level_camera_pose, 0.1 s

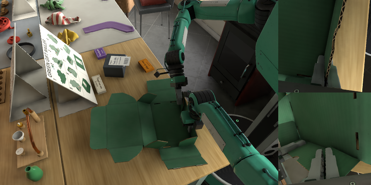R 168 746 559, 10 67 -73, -8 74 67, 5. L 204 768 424, -1 100 0, 99 1 13, 3. Base. Camera 798, -2 77 64, 100 3 0
R542687390510567427492574567005 L551692356499600500599501513003 B500500500

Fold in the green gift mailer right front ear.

R541687397510567427492574567008 L551692356499600500599500513000
